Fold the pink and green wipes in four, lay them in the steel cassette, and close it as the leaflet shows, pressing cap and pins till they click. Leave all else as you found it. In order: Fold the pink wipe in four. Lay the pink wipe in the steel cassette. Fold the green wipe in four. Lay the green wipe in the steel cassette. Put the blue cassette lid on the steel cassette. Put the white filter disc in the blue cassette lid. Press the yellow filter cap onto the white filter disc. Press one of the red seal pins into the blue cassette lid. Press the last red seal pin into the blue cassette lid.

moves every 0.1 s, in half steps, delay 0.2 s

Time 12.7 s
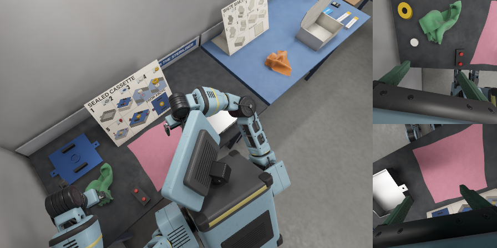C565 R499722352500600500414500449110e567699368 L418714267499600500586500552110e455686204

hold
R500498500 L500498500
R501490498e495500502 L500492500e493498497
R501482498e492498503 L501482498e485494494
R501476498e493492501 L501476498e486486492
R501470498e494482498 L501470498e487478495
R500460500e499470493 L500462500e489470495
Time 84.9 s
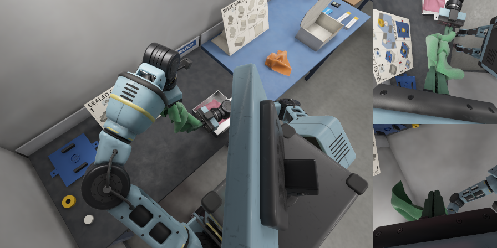C565 R506699342417494445555501417002e629711380 L488653342506600504552500414002e457620271

R512472524525498465500e498382553 L472512473511496485500
R507468520525496465500 L472514473511496485500
R505464519525496465500 L472514473511498483500
R502460520529496460500 L469524474513498479500
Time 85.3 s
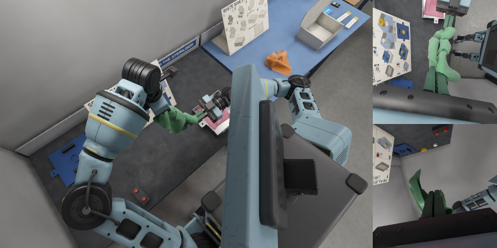C565 R509694347419522445557503418002e629692389 L483655337515598511553501416002e450624264

R500450522535496452500 L469532474517496475500
R495442522539496447500 L468538472519494471500
R492436520543496444500e403382503 L467544471521494470500
R489430517543496444500e392376488 L473554476525494467500
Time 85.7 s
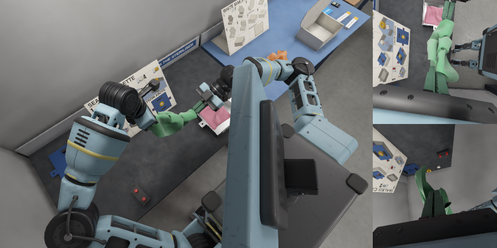C565 R510684351433558453559503420002e621672395 L477661331530593523556502417002e441633251

R486422512543496444500e381372468 L485566485528492459500
R481418503541496443500e372376447 L496576494528492458500
R474410494543494444500e367378423 L505576504529492460500
R474418489538494451500e381400412 L510566508525494465500e498564454
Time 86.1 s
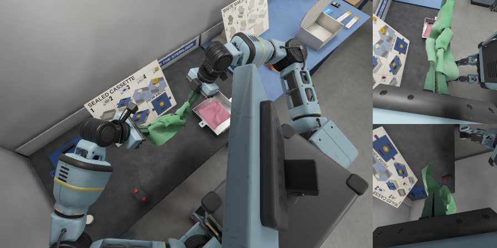C565 R507666355470593478563502422002e593640390 L472675327553573543562501421002e432654230

R479436489529496462500e411424418 L510550506518496473500
R488458493519498475500e447450439 L508528506511496483500
R496486498e477476471 L506516502
R500496500e494494493
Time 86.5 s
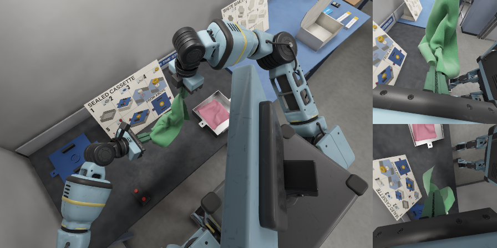C565 R502653353497600498564500424002e576624376 L473686328564555554565500424002e432664223

hold
hold
hold
hold
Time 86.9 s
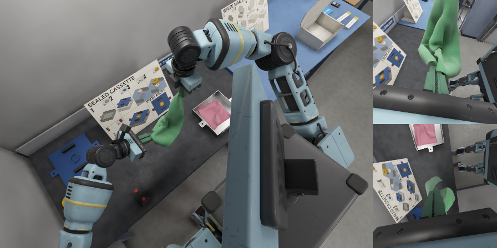C565 R502652353500600500565500424002e573622373 L473687329564553555565500424002e432665222

hold
hold
hold
hold
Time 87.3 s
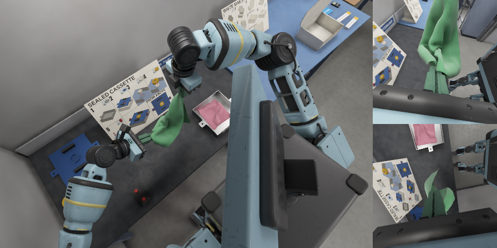C565 R502652353500600500565500424002e573622373 L473687329564553555565500424002e432665222

hold
hold
L500500500502500501540
L500500500500500500540
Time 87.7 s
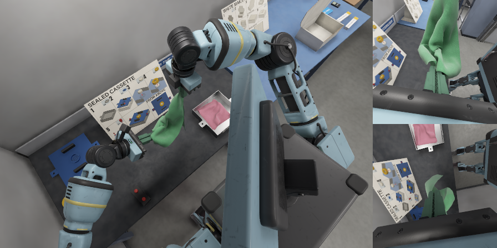C565 R502652353500600500565500424002e573622373 L473687329564554555565500424002e432665222

L500500500500500500533
hold
hold
hold
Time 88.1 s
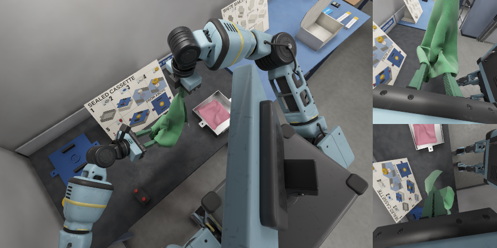C565 R502652353500600500565500424002e573622373 L473687329564553555565500424044e432665222

hold
hold
hold
hold
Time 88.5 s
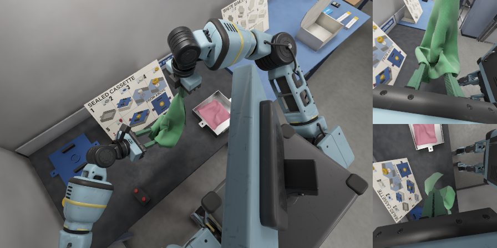C565 R502652353500600500565500424002e573622373 L473687329564553555565500424044e432665222

hold
hold
hold
hold
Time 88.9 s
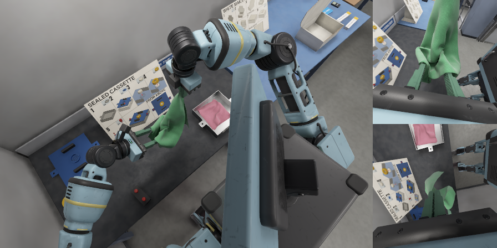C565 R502652353500600500565500424002e573622373 L473687329564553555565500424044e432665222

hold
hold
hold
hold
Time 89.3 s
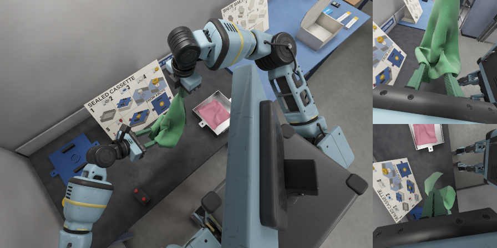C565 R502652353500600500565500424002e573622373 L473687329564553555565500424044e432665222

hold
hold
hold
hold
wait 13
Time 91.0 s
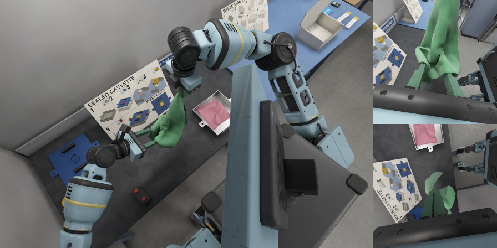C565 R502652353500600500565500424002e573622373 L473687329564553555565500424044e432665222

hold
hold
hold
hold
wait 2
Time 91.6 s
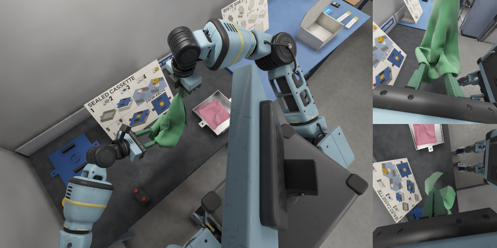C565 R502652353500600500565500424002e573622373 L473687329564553555565500424044e432665222

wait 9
L492498494
L477496482
L467500471
L465518468501500498500
L476544479502500496500
L502572501504502495500
